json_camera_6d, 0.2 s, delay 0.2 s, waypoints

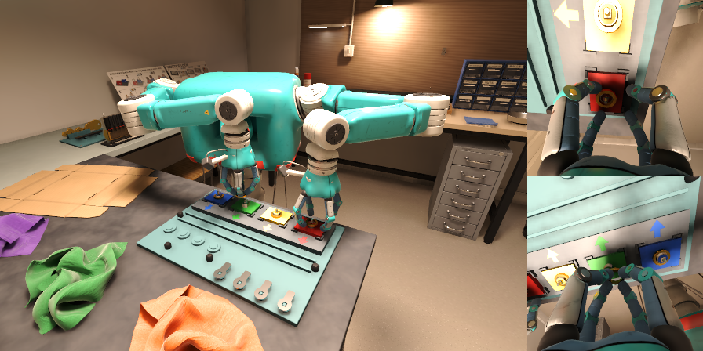R -58 39 687, 2 89 46, 0 -46 89, 14, tips 0 -13 121, 15 0 122, 0 15 122, -15 0 122. L 123 100 619, 1 90 45, -32 -42 85, 45, tips 0 30 123, 34 0 124, 0 -29 123, -29 0 123. Base. Camera 1221, -3 -89 -46
{"right": {"position": [-0.058, 0.039, 0.687], "rotation": [-1.000, 0.023, 0.008, -0.003, -0.460, 0.888], "gripper": 0.014, "thumb": [0.000, -0.013, 0.121], "index": [0.015, 0.000, 0.122], "middle": [0.000, 0.015, 0.122], "ring": [-0.015, 0.000, 0.122]}, "left": {"position": [0.123, 0.100, 0.619], "rotation": [-0.948, 0.153, -0.279, -0.318, -0.418, 0.851], "gripper": 0.045, "thumb": [0.000, 0.030, 0.123], "index": [0.034, 0.000, 0.124], "middle": [0.000, -0.029, 0.123], "ring": [-0.029, 0.000, 0.123]}, "base": [0.000, 0.000, 0.000]}

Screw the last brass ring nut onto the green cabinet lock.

{"right": {"position": [-0.060, 0.040, 0.686], "rotation": [-1.000, 0.018, 0.014, 0.004, -0.458, 0.889], "gripper": 0.000, "thumb": [0.000, -0.002, 0.115], "index": [-0.005, 0.000, 0.111], "middle": [0.000, -0.005, 0.111], "ring": [0.005, 0.000, 0.110]}, "left": {"position": [0.100, 0.105, 0.614], "rotation": [-0.965, 0.128, -0.230, -0.263, -0.430, 0.864], "gripper": 0.045, "thumb": [0.000, 0.030, 0.123], "index": [0.028, 0.000, 0.123], "middle": [0.000, -0.029, 0.123], "ring": [-0.030, 0.000, 0.123]}, "base": [0.005, -0.002, 0.039]}
